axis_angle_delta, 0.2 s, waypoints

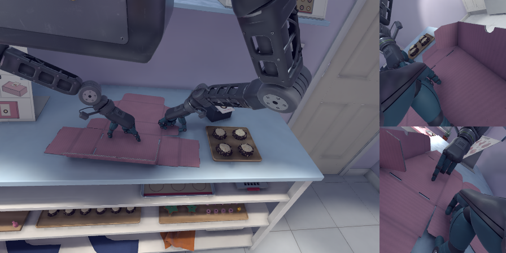R 340 -178 10, 1 3 -100, -1 100 3, 32, tips 16 14 108, 16 77 107, 6 44 74, -10 40 66. L 261 5 13, 6 -2 -100, 2 100 -2, 72, tips 15 14 121, 15 -101 125, 6 -44 74, -10 -40 66. Base. Camera -351 -196 624, 77 -6 -64, 3 -99 13

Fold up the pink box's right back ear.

right position: -0.1 1.0 1.5; rotation: -1.00 0.02 0.00 3.8; gripper: 1.7; thumb: 0.0 0.5 -0.2; index: 0.0 0.0 0.0; middle: 0.0 0.0 0.0; ring: 0.0 0.0 0.0
left position: -0.2 0.4 -1.0; rotation: 0.97 0.05 -0.22 0.3; gripper: 5.7; thumb: -0.2 -0.8 0.2; index: 0.1 1.0 0.2; middle: 0.0 0.0 0.1; ring: 0.0 0.0 0.0
base: 0.0 0.0 0.0
